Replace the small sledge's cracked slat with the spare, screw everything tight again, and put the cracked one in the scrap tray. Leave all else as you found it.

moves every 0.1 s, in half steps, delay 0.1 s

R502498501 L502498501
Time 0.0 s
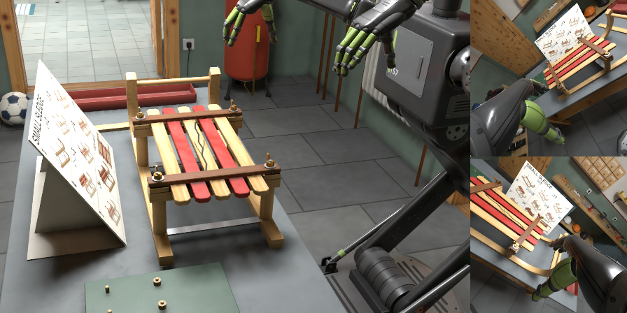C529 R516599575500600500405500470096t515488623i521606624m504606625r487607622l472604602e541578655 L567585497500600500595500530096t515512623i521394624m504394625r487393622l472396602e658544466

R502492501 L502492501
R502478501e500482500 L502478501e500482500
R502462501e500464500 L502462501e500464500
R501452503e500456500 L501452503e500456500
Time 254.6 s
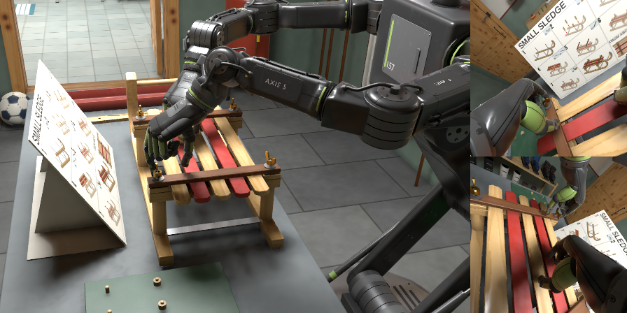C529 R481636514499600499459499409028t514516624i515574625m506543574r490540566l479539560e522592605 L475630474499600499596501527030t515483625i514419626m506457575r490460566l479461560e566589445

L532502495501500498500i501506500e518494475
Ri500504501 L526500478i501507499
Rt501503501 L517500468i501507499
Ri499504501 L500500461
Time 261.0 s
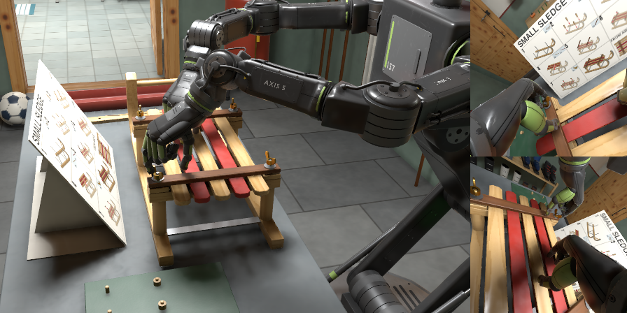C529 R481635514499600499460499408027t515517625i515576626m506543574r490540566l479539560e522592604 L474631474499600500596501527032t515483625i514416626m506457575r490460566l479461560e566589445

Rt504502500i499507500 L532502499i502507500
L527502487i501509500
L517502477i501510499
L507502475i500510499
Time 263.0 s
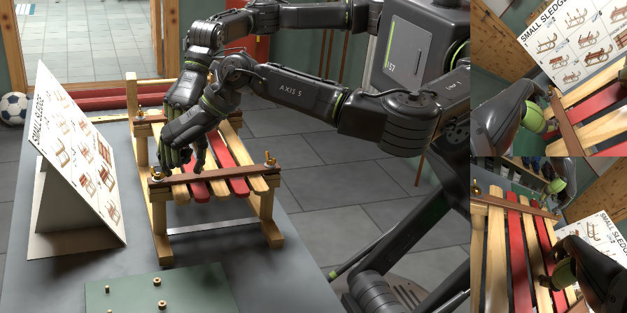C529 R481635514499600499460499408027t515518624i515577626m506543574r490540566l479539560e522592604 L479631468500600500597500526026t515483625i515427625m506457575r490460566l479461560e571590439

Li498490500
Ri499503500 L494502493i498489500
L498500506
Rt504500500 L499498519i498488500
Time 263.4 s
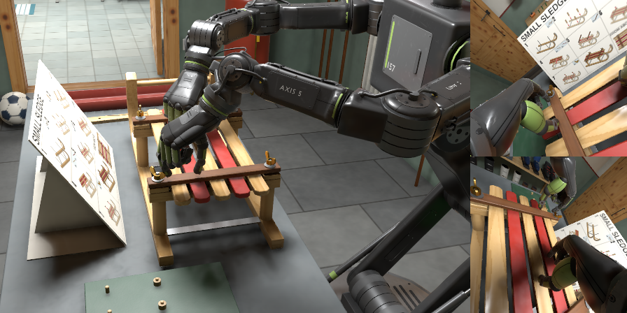C529 R481635514499600499460499408027t515518625i515576626m506543574r490540566l479539560e522592604 L480631469500600500597500526028t515483625i514424625m506457575r490460566l479461560e571590439

L497492518500500500500i499491500
R502548505501500498500 L496484511i500498500
L498472506i502506500
L499462502i502508500
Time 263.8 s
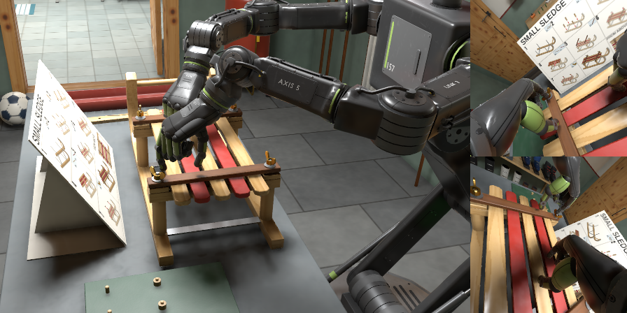C529 R481635514499600499460499408028t515516624i515576625m506543574r490540566l479539560e522592604 L479628472500600500596500526031t514483625i514417625m506457575r490460566l479461560e569588440

Rt504502501 L507468503e502480494
L519484505i500503500e514486486
L538494508
Rt504502501 L558500511
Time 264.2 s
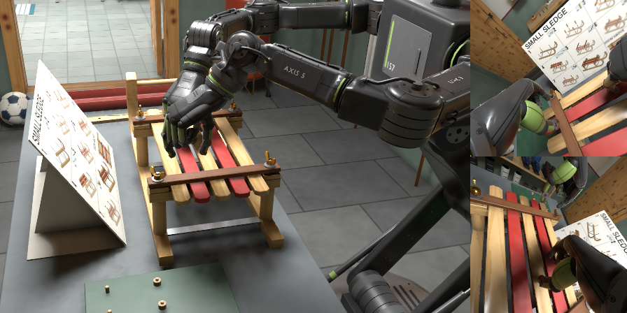C529 R481635514499600499460499408028t515517624i515576625m506543574r490540566l479539560e522592604 L483623473500600500597501526028t514483625i515423625m506457575r490460566l479461560e570585439

Ri499505501 L573500515
Ri500505501 L583502517
L589504519e541500464
Rt504502501 L588504521e540492468
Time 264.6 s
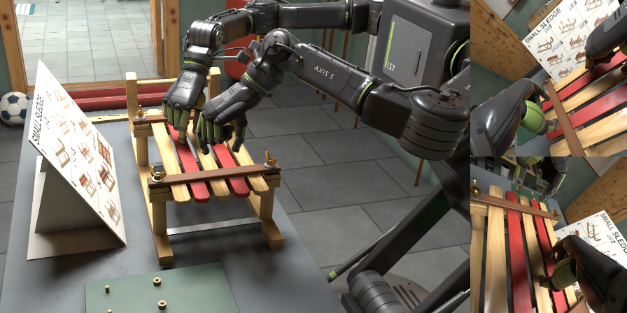C529 R481635514499600499460499408027t515517624i515576626m506543574r490540566l479539560e522592605 L503623477499600500596501526028t514483625i515424625m506457575r490460566l479461560e581586430

L581502518e533498474
L573502515e529500479
L563504513
L551504511
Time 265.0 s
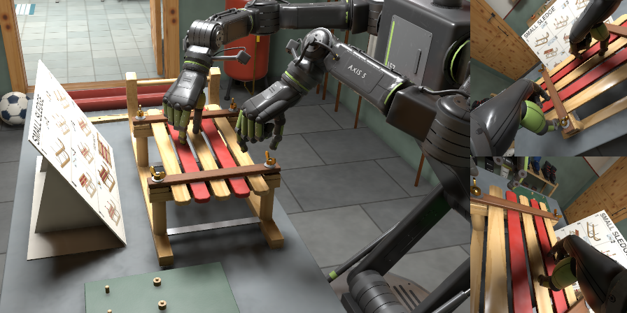C529 R481635514499600499460499408027t515518625i515576626m506543574r490540566l479539560e522592604 L520623481499600500596501526028t514483625i515424625m506457575r490460566l479461560e587585425

Rt504502500i499504500 L539502511
L528502506
Rt504501500 L512502502
hold
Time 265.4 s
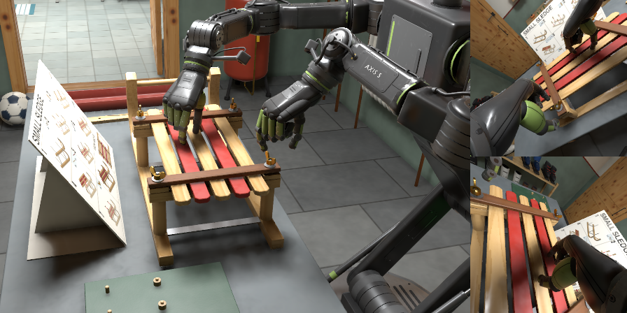C529 R481635514499600499460499408027t515518624i515577625m506543574r490540566l479539560e522592604 L527624483499600500596501526028t514483625i515424625m506457575r490460566l479461560e590585424

hold
L496500500
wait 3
Rt504502501
hold
L494502498
L492504499
L492504499
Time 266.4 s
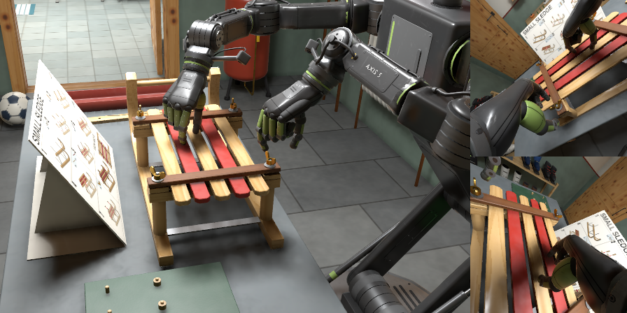C529 R481635514499600499460499408027t515517624i515576625m506543574r490540566l479539560e522592604 L527624483500600500597500526028t514483625i515424625m506457575r490460566l479461560e589586424

hold
Ri500503501
hold
L496504499
L494512498
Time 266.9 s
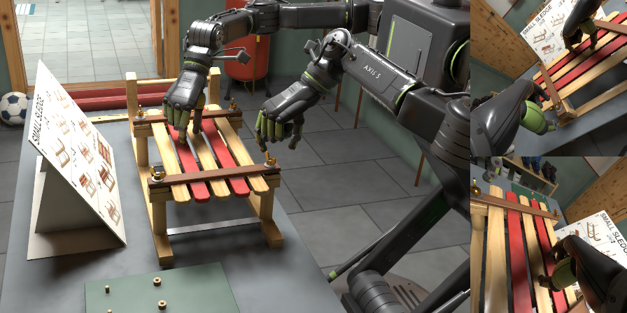C529 R481635514499600499460499408027t515517624i515576626m506543574r490540566l479539560e522592604 L526624483500600500597500526028t514483625i515424625m506457575r490460566l479461560e589586424

L494522498
L494530500
L495530502
L495518509
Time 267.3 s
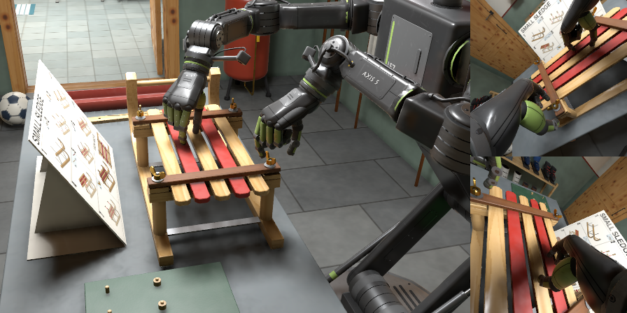C529 R481635514499600499460499408027t515517625i515576626m506543574r490540566l479539560e522592605 L526628483500600500597500526028t514483625i515424625m506457575r490460566l479461560e589588424

Ri499504500 L496506516
L500502522
L508502524
L519500522e492496505
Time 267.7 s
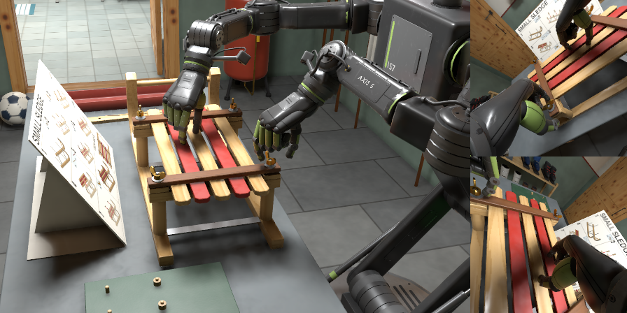C529 R481635514499600499460499408027t515517624i515576625m506543574r490540566l479539560e522592605 L526631486500600500597500526028t514483625i515424625m506457575r490460566l479461560e587589425

L528500517e497494501
L531502508i501504500e506496496
Re500516504 L531502492i501506500
L523500479i501507500
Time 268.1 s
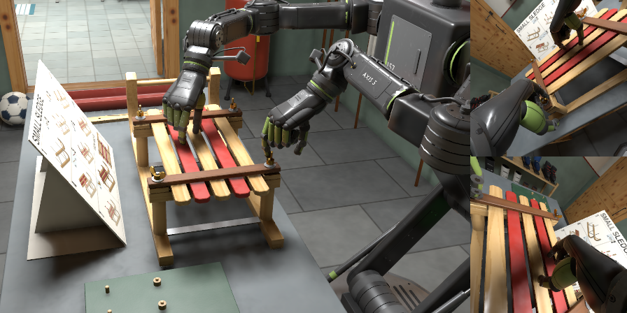C529 R481635514499600499460499408027t515517624i515576625m506543574r490540566l479539560e522592604 L532631489500600500597501526030t514483625i515419626m506457575r490460566l479461560e588588425

L510500468i500507500
Ri500503500 L498502461i500506499
L485502460i499503499
Rt503502500i500502500 L472502466
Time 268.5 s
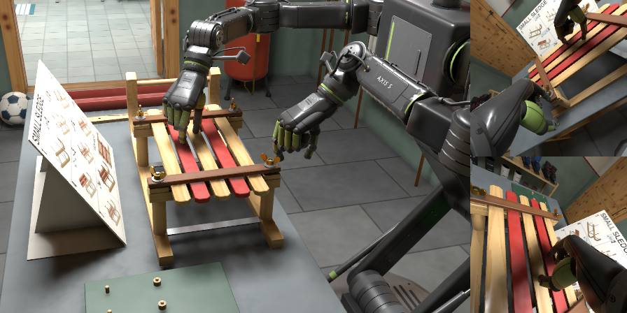C529 R481635514499600499460499408027t515518624i515577625m506543574r490540566l479539560e522591604 L535630484500600500597500526026t514483625i516427625m506457575r490460566l479461560e593588422

L464504478i498497500
L460504491i498495501
Rt504501501i500501501 L461502507i499493501
L469502520i499493501
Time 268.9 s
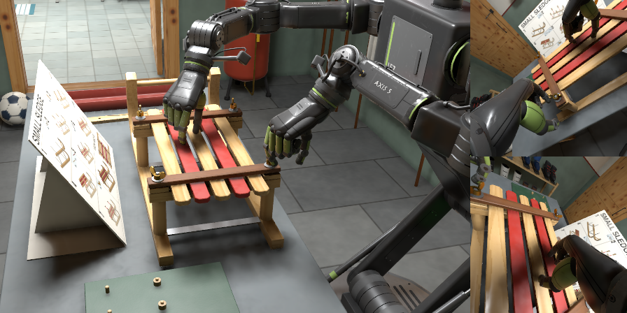C529 R481635514499600499460499408027t515518624i515577625m506543574r490540566l479539560e522591605 L529631479500600500597500526025t515483625i515430625m506457575r490460566l479461560e594589421

Ri500501501 L480502529i500494500
L493502536i500495500
L505500536i501497500
L520500531
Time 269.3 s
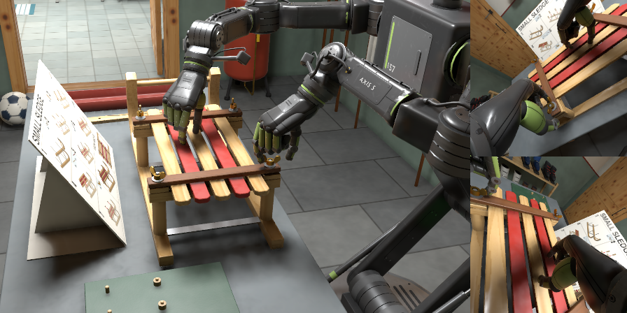C529 R481635514499600499460499408028t515517624i515576625m506543574r490540566l479539560e522591605 L525631485500600500596500527029t515483625i514422625m506457575r490460566l479461560e588589425

Rt503503500 L528500521i502502500
L531500510i502505500e506494496
L531502497i501507500e517492489
L526502482i501509500
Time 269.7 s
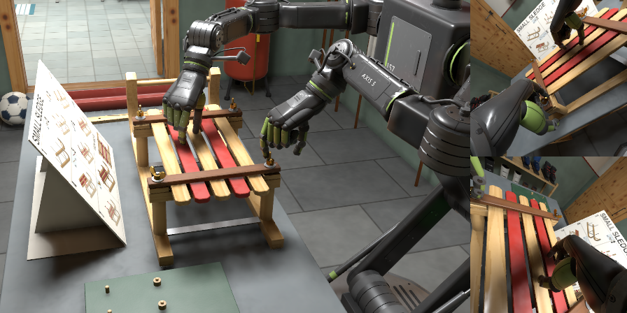C529 R481635514499600499460499408028t515517624i515576625m506543574r490540566l479539560e522591605 L532631489499600500596501526031t514483625i515417626m506457575r490460566l479461560e587589425

Rt503503501 L516500470i500510500
L504502461i500509499
Rt503503501 L490502460
L475502465i499502499
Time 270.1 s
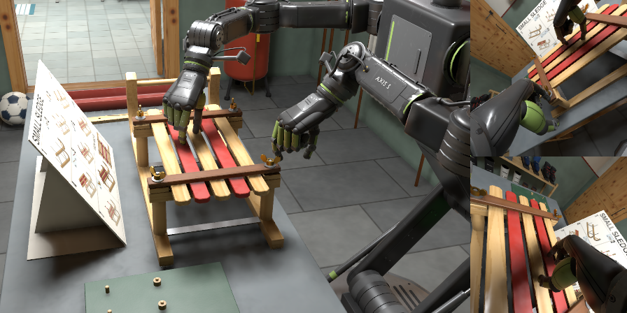C529 R481635514499600499460498408027t515518624i515577626m506543574r490540566l479539560e522591605 L535631485499600500597500526027t514483625i517427625m506457575r490460566l479461560e593589422

L468504473i498498500
L463504486i498495501
L461504500i498493501
L466502517i498492501
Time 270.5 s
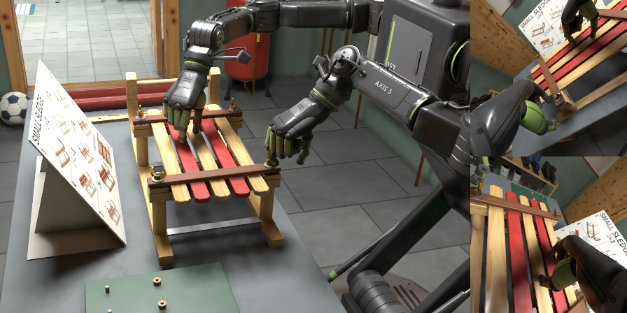C529 R481635514499600499460499408027t515518624i515577626m506543574r490540566l479539560e522591605 L529631480500600500597500526025t515483625i515430625m506457575r490460566l479461560e593589422

L477502527i499493501
Ri500501500 L491500535i500494501
L505500536
L518500532i501498500
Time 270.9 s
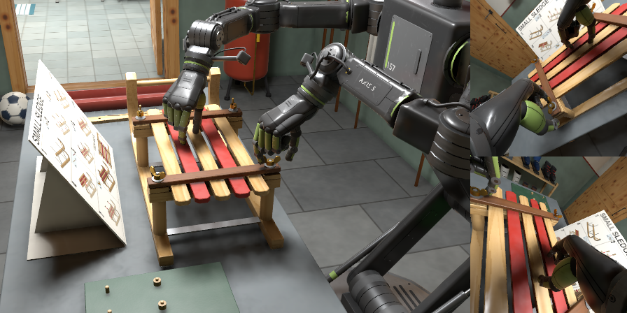C529 R481635514499600499460499408027t515517625i515576625m506543574r490540566l479539560e522591605 L525631485500600500596500526028t515483625i513422626m506457575r490460566l479461560e588590425

L525502524i501501499e492494505
L530502511i502504499
L533502498i502507500
L528500483i502509500
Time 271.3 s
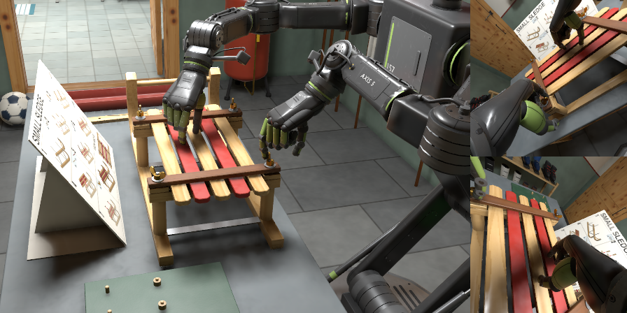C529 R481635514500600499460499408027t515517625i515576625m506543574r490540566l479539560e522591604 L531631489499600500596501526032t514483625i515416625m506457575r490460566l479461560e587589425

L520502471i501510500
Rt503503500 L505502464i500510499
L492502460i499507499
L478502462
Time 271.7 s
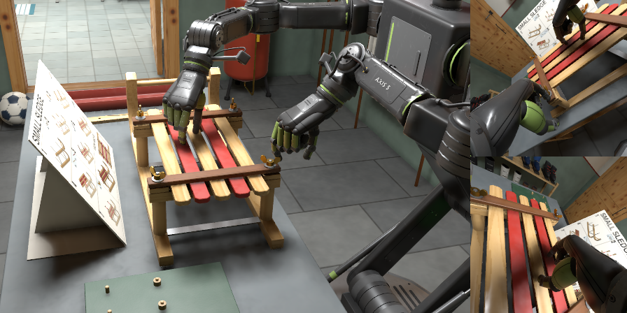C529 R481635514500600499460499408027t515518624i515577625m506543574r490540566l479539560e522591604 L535631485499600500597500525027t514483625i517425625m506457575r490460566l479461560e592589422

L469502469i498499500
L463504484i498496501
Ri501499501 L460504498i498493501
L465504512i498492501
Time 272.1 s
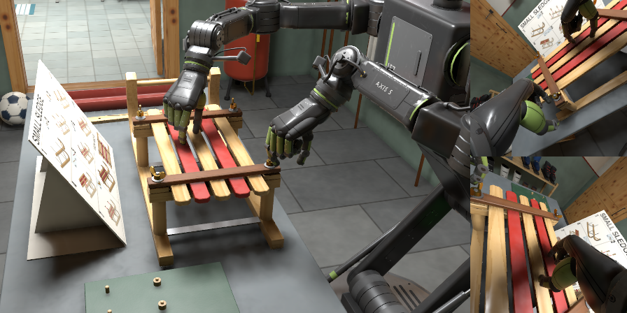C529 R481635514499600499460499408027t515518624i515577625m506543574r490540566l479539560e522592605 L529631480500600500597500526024t515483625i515431625m506457575r490460566l479461560e593590422

L476502525i499492501
L489500534i499493501e470492516
L501500537i500495500
L513502533
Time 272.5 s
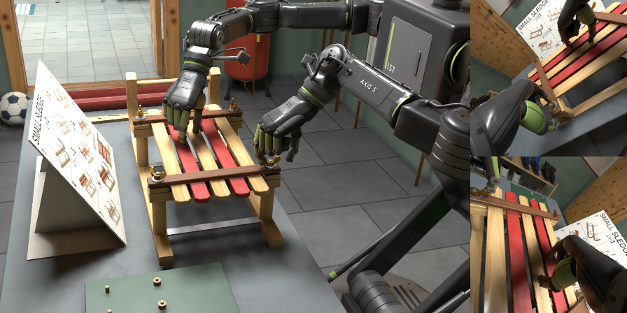C529 R481635514499600499460498408028t515517624i515576626m506543574r490540566l479539560e522591605 L526631485500600500596500527029t515483625i513422626m506457575r490460566l479461560e587589425

Rt503504501 L524502526i502501500
Rt503505501i500501500 L530502516i502504500
L533502502i502507500
L529502485i502509500
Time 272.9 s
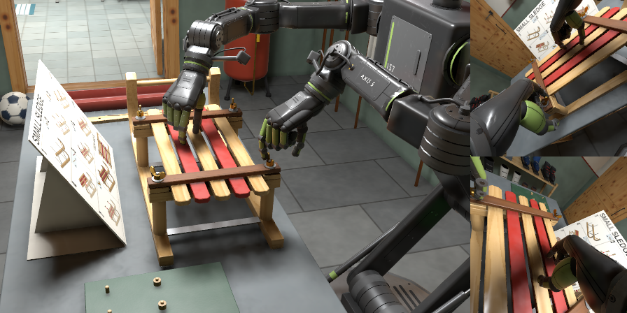C529 R481635514499600499460499408027t515517625i515576626m506543574r490540566l479539560e522591605 L531632489499600500596501526032t514483625i514415625m506457575r490460566l479461560e587589425

L521502474i501511500
L510502463i500512499
Rt502504500 L496502460i499510499
L483502461
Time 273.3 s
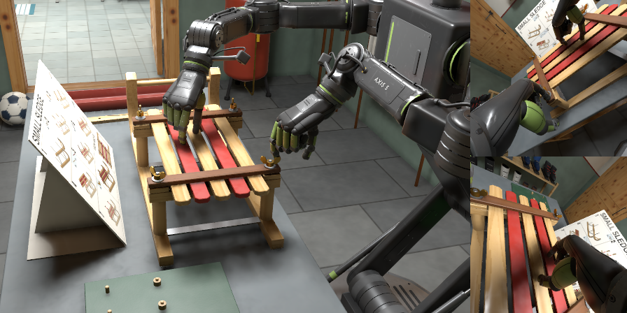C529 R481635514500600499460499408027t515518625i515577626m506543574r490540566l479539560e522591604 L534632485499600500597501525026t514483625i517427625m506457575r490460566l479461560e594589421

Rt502503500 L472502468i498500500
Ri500498500 L463504479i498496500
L460504493i498492501
Rt503502500 L463504507i498490501
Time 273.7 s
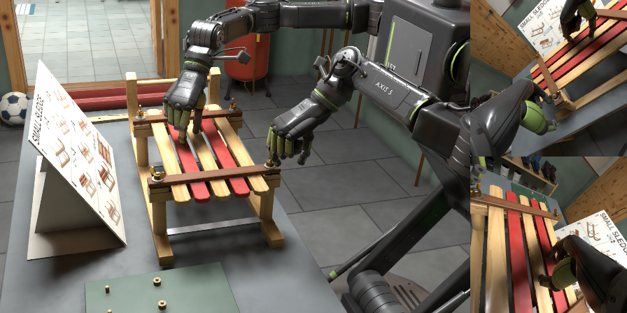C529 R481635514499600499460499408027t515518624i515577625m506543574r490540566l479539560e522591605 L530631480500600500597500526023t515483625i516434624m506457575r490460566l479461560e595590421

L471504521i498488501
L485502533i499490501e470496516
L498500538i500492501e472496517
L509500533i501495500e481500512
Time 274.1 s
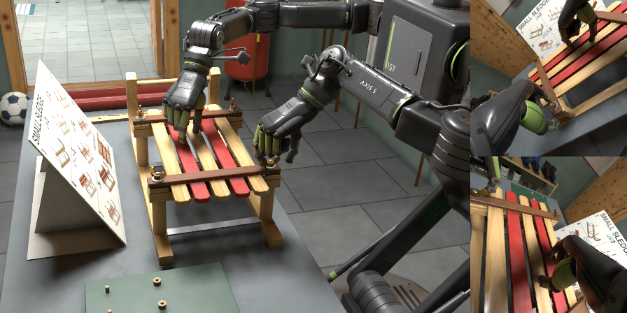C529 R481635514499600499460499408028t515516624i515576625m506543574r490540566l479539560e522591605 L525632484500600500596500527029t515483625i513422625m506457575r490460566l479461560e587589425

Rt503505500 L518502526i502500500e488502508
L518500515i502504500e497498501
Rt503505501 L514500508i503508500
Rt503506501 L509502505i503511500
